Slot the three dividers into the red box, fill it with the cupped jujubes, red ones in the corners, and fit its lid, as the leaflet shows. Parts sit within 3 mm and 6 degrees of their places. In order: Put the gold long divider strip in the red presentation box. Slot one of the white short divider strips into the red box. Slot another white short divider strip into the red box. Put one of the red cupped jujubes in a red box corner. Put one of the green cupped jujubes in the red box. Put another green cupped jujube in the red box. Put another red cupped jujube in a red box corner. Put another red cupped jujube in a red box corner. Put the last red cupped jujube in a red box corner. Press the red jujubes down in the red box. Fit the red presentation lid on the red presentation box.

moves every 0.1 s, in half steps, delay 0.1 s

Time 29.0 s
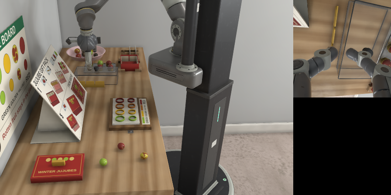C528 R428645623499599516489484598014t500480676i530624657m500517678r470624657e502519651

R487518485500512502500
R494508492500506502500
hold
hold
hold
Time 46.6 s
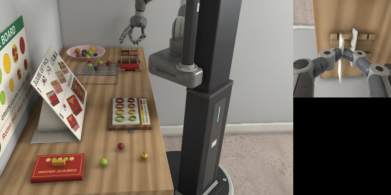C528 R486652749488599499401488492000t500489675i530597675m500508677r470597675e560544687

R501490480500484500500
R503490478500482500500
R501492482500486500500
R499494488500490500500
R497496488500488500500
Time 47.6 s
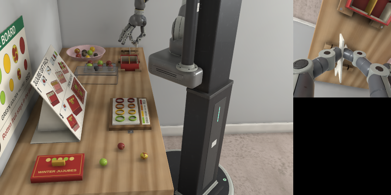C528 R486647736488599495410487458000t500489675i530595676m500508677r470595676e563538683

R500492454500464500500e514492491
R498492454498462500500
R496494452498462500500
R498496452498464500500
R498498452500464500500
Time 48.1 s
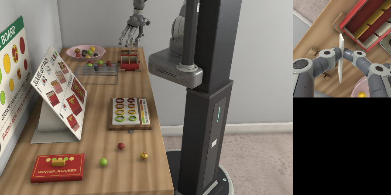C528 R486645723490599491431486429000t500489675i530595676m500508677r470595676e567536680

R498500452500464500500
R498502452498464500500
R498502452498464500500
R498504454498464500500
R498506454498464500500e504502502
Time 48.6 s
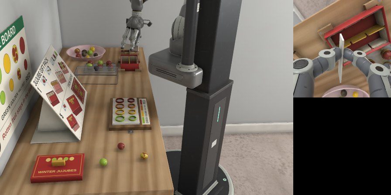C528 R485645708494599487463486408000t500489675i530595676m500508677r470595676e568533678

R498510454500464500500e502502502
R500510456500466500500e500502502
R498508466498472500500e498500500
R499506476498482500500e496500502
R499504484500488500500e498502502
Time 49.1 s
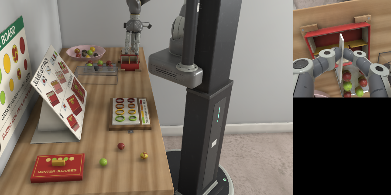C528 R485648698498599486490485402000t500489675i530595676m500508677r470595676e568533678

R499504488500492500500
R499506484500488500500
R499508480500482500500
R499508480500482500500
R499506482498486500500
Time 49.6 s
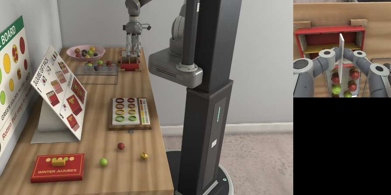C528 R484649694500599486503486401000t500489675i530595676m500508677r470595676e567533678

R500502490
R500500498500498500500
hold
hold
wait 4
R498506500500500496500
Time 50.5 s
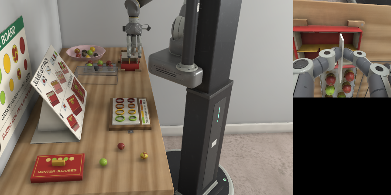C528 R484650692501599485508485401000t500489675i530595676m500508677r470595676e567533679

R496512500502500492500
R494514500502500492500
R496514498502500492500
R500514498
R498512500
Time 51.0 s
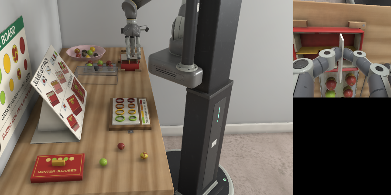C528 R484653692506599486507486401000t500489675i530595676m500508677r470595676e561534680

R498506502
R496502500
R498504500498500506500
R502510500498500510500
R506512500500500508500
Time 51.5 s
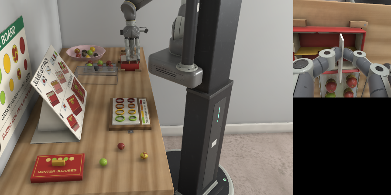C528 R483655692505599486507485401000t500489675i530595676m500508677r470595676e561535681

R504512500500500506500
R500518498
R500524500
R500530500
R500532500e501524514
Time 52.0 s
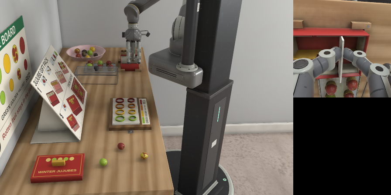C528 R484660692501599485508485401000t500489675i530595676m500508677r470595676e564538683

R500524500e503520512
R500516500e500510506
R500508500e498502502
hold
hold
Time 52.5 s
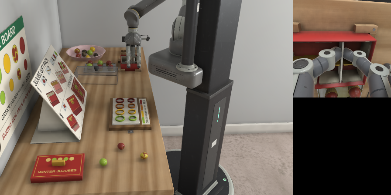C528 R484665692501599485508485401000t500489675i530595676m500508677r470595676e564542685

hold
Rt500518491m500472484
Rt500508496m500487494
Rt500499500m500500501
Rt500498500m500501500
Rt500497500m500503500
Rt500497500m500503499
Rt500495500i500511494m500506500r500511494
Ri500517491r500517491
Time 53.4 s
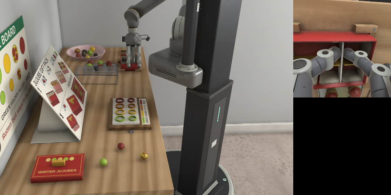C528 R484665692501599486508486401004t500485675i530595676m500512677r470595676e564542685

Ri500517490r500517490
Ri500515490r500515490
Rt500499501i500513490m500501500r500513490
R500488500i500510492r500510492
R500472500i500507495m500501500r500507495
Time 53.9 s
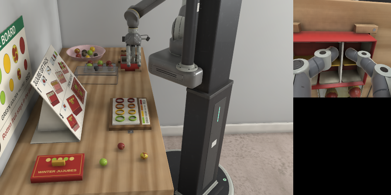C528 R484665692501599486508486401012t500481675i530618663m500516678r470618663e564542685

R500454504500502500500
R500444508500508500500
R499452520500518500500
R496468532500528500500
R494480540500534500500
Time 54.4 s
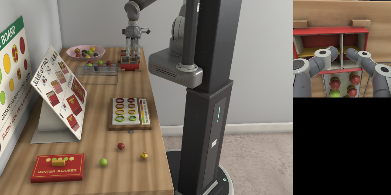C528 R483654694499599486501486401014t500480676i530625657m500517678r470625657e566535681

R494484542500534500500e506504502
R496486542500534500500
R496486542500534500500
R494488542500534500500
R494490542502536500500
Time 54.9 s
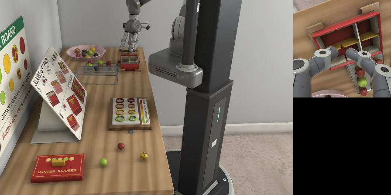C528 R482649706495599487469486406014t500480676i530624657m500517678r470624657e566535680

R494492544502536500500
R496492544500534500500
R496494544500534500500
R494496544502534500500
R494498544502534500500e492510508
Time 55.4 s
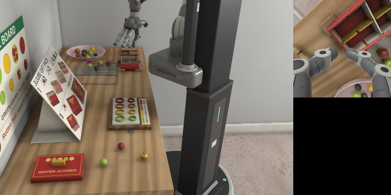C528 R481647718491599489439486422014t500480676i530624657m500517678r470624657e564536681

R494500544500534500500
R494502544500534500500
R494504544502534500500
R494504544502534500500
R494506542500534500500
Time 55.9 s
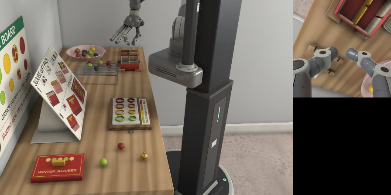C528 R479647731489599493417487447014t500480676i530624657m500517678r470624657e561539684

R494508540500534500500
R494508538502532498500
R495506530502524500500
R497506520502516500500
R501504514500512500500e500510506
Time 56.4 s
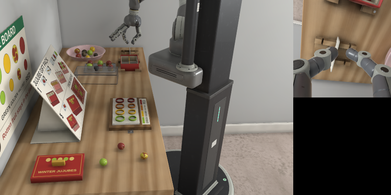C528 R477649742488599496404487474014t500480676i530624657m500517678r470624657e556542686

R498502510500508500500
R499504514502510500500
R497508520502516500500
R497508520500516500500
R497508516500514500500
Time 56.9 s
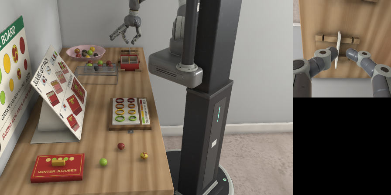C528 R477650746488599498402488486014t500480676i530624657m500517678r470624657e554544687

R498504508500510500500
R498500504
hold
hold
R500510498
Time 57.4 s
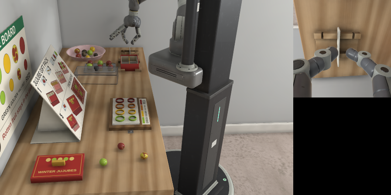C528 R476652748488599499401488493014t500480676i530624657m500517678r470624657e553545688

R500522498
R500536500
R502544500
R502540500
R500528500
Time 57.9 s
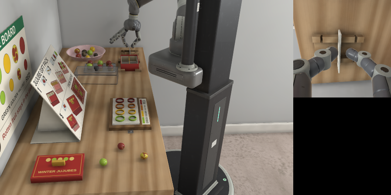C528 R477659748488599499401488493014t500480676i530624657m500517678r470624657e552549690

R498522500
R500518500
R500510500
hold
R502500500
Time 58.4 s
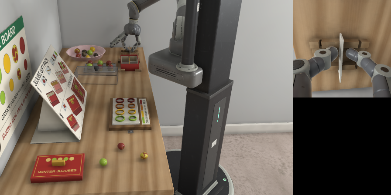C528 R477665748488599499401488493014t500480676i530624657m500517678r470624657e552552691

Rt500505500m500496500
Rt500506500m500495500
Rt500506500m500495500
Rt500506500m500495500
R498498500t500506500m500495500
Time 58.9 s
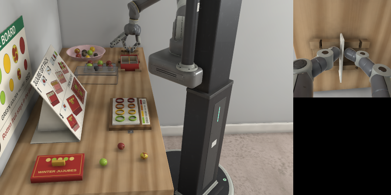C528 R477665748488599499401488493005t500485676i530624657m500513678r470624657e552552691

Rm500495500
Rt500505498m500493497
Rt500512494i500496503m500480490r500496503
Rt500520489i500493506m500469482r500493506
Rt500522488i500493506m500467481r500493506
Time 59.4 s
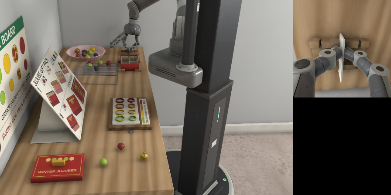C528 R477664748488599499401488493000t500489676i530623658m500510678r470623658e552551691

R500498500t500522488i500492506m500467480r500492506
R500488500i500492506r500492506e506498498
R500474500i500492506r500492506e508492496
R500462498i500492505r500492505
R500456498i500492505r500492505
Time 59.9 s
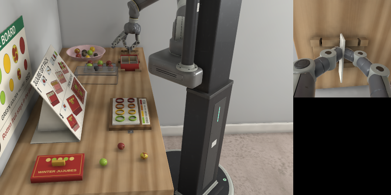C528 R477662748488599499401488493000t500490675i530612667m500510678r470612667e553551691

R500458500
R500464502i500493504r500493504
R502480502
R502494500
hold
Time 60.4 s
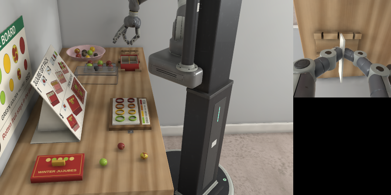C528 R477652748488599499401488493000t500490675i530601674m500510678r470601674e553545688

Rt500521489i500498501r500498501
hold
hold
hold
R498500498
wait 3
R500496494500506500500
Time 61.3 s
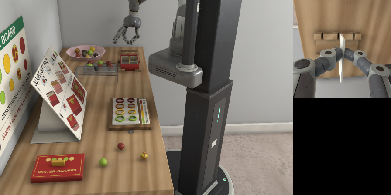C528 R477652748488599499401488493000t500490675i530599675m500510678r470599675e553545688

R499492488500512500500
R499490482500518500500
R499490478500522500500
R497492484500518500500
R497494488500512502500
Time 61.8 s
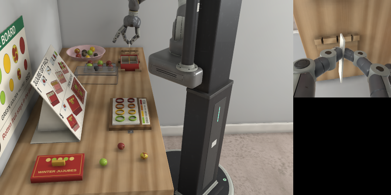C528 R476650745488599501401488506000t500490675i530599675m500510678r470599675e553541686

R500496490500510502500
R499494486500512500500
R497492476500520500500e504484490
R495490470500528500500
R496488466500534500500
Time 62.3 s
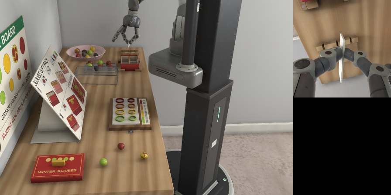C528 R476649740487599503403487520000t500490675i530599675m500510678r470599675e554537683

R496490462500536502500
R496492462500536502500
R498492462498538500500
R496494462498536500500
R494496460500536500500
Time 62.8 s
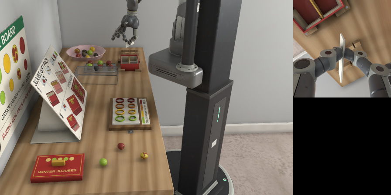C528 R475646731488599507415486552000t500490675i530599675m500510678r470599675e552528676

R494498458500536500500e485472475
R494498460500536502500e485474475
R494500460500536502500e481474475
R496502462500536500500e479476475
R496504462500536500500e475478475
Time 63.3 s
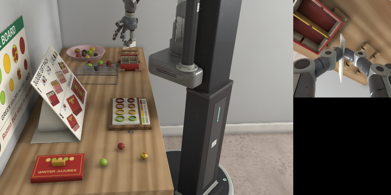C528 R473646720490599511439485577000t500490675i530599675m500510678r470599675e548520669

R494506462502538500500e473480475
R494506462502536500500
R496508464500532500500
R499506476500524500500
R499506484500516500500
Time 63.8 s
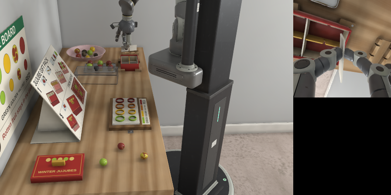C528 R472647710495599515468484594000t500490675i530599675m500510678r470599675e540514663

R500504490500512500500
R498502490500510500500
R497504484500514500500
R497508478500520500500
R497508480500520500500
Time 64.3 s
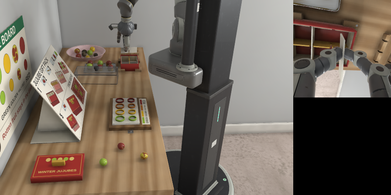C528 R472649706497599516482484597000t500490675i530599675m500510678r470599675e537513660

R497506486500514500500
R500504492
R502500498500502500500
hold
hold
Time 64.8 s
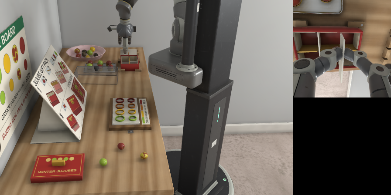C528 R471650702499599516493484598000t500490675i530599675m500510678r470599675e534512659

R498500500
hold
R500504498500500502500
R504508498500500506500
R504512500500500508500
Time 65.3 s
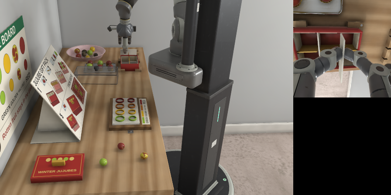C528 R471650702498599516493484598000t500490675i530599675m500510678r470599675e534512659

R504512502498502508500
R504514500498502506500
R502512500
R502510500
R504504500
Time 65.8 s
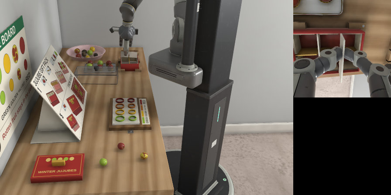C528 R472654702493599516495484599000t500490675i530599675m500510678r470599675e536513660

R504504500500500498500
R500506500502500492500
R496510500502500490500
R494512500502498492500
R498516498500500494500
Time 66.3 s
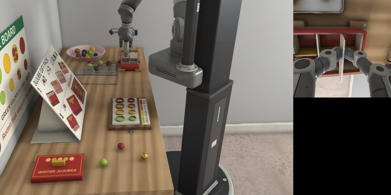C528 R472656703498599516494484598000t500490675i530599675m500510678r470599675e532515661

R498522500
R500528500e491516516
R500530500e493516516
R502528500e491514514
R500522500
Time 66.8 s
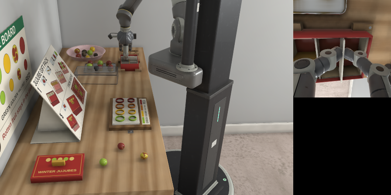C528 R472662702500599516493484599000t500490675i530599675m500510678r470599675e529518665

R500512500
hold
R500500500
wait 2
Rt500511495m500482491
Rt500501500m500499500
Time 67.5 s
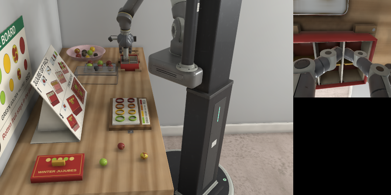C528 R472665702500599516494484599000t500490675i530599675m500510678r470599675e528520666

Rt500498500m500501500
R500500498t500497500m500502500
Rt500496499m500503499
Rt500493500i500507496m500505500r500507496
Ri500515491m500505500r500515491
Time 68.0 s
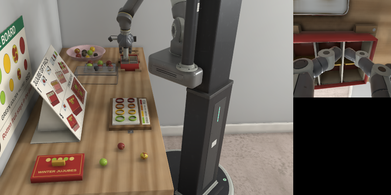C528 R472665702500599516494484599004t500486676i530599675m500513678r470599675e528519666

Ri500520487m500503500r500516490
Rr500515490
Ri500511491r500512490
R500492500i500507494r500509492
R500480500r500506495
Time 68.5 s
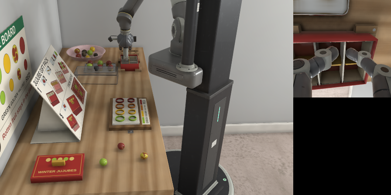C528 R472665702500599516493484599013t500481676i530621660m500517678r470621660e528519666

R500464500i500503497
R500450500
R502448502
R500458500
R500474500500500500500
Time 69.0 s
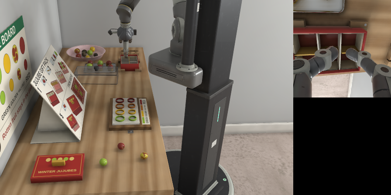C528 R472654702499599516494484598013t500481676i530624657m500517678r470625657e532514661

hold
R500498500
hold
hold
Rt500496502m500504502
Rt500480506m500521506
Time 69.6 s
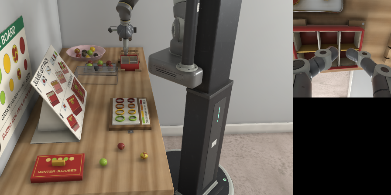C528 R472652702499599516494484598013t500481676i530624657m500517678r470624657e533512659

Rt500458507m500543506
Rt500440501m500562499
Rt500446496m500550495
Rm500533493
Rt500481494
